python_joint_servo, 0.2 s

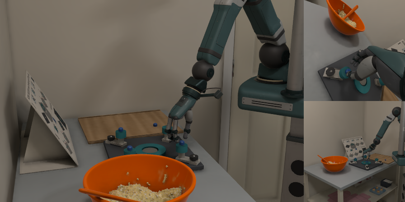R joints -66 28 126 -10 0, 241 453 106, -1 -2 -100, 40 92 -2, 26, tips 15 26 125, 24 67 126, 6 67 125. Torso joints 712. Base. Camera -313 1590 606, 48 -83 -28, -86 -50 0
arm.servo_j([-1.159, 0.480, 2.207, -0.167, -0.001])
arm.gripper.move(0.026)
arm.move_thumb(0.015, 0.026, 0.125)
arm.move_index(0.024, 0.067, 0.126)
arm.move_middle(0.006, 0.067, 0.125)
torso.move(0.712)
base.move(0.000, 0.000, 0.000)

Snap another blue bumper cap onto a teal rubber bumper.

arm.servo_j([-1.158, 0.507, 2.148, -0.112, -0.003])
arm.move_thumb(0.016, 0.025, 0.125)
arm.move_index(0.024, 0.068, 0.126)
